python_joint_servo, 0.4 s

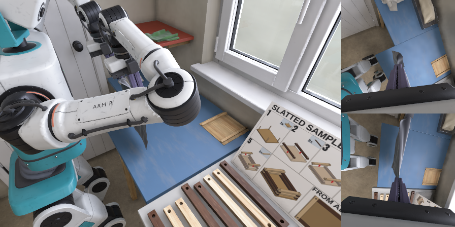R joints 106 35 -75 125 -76 102 1, 349 -114 1067, 18 0 -98, 98 1 18, 2. L joints 145 32 -119 128 -62 68 156, 348 118 1049, 20 0 -98, 95 -25 20, 2. Torso joints 352. Base. Camera 147 -648 1452, 40 66 -63, 85 -52 -1
right.servo_j([1.846, 0.619, -1.310, 2.174, -1.320, 1.787, 0.015])
right.gripper.move(0.002)
left.servo_j([2.535, 0.561, -2.076, 2.238, -1.075, 1.179, 2.725])
left.gripper.move(0.002)
torso.move(0.352)
base.move(0.000, 0.000, 0.000)

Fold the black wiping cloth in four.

right.servo_j([1.837, 0.669, -1.414, 2.182, -1.384, 1.704, -0.046])
right.gripper.move(0.000)
left.servo_j([2.466, 0.510, -2.123, 2.222, -1.161, 1.109, 2.757])
left.gripper.move(0.000)
torso.move(0.351)
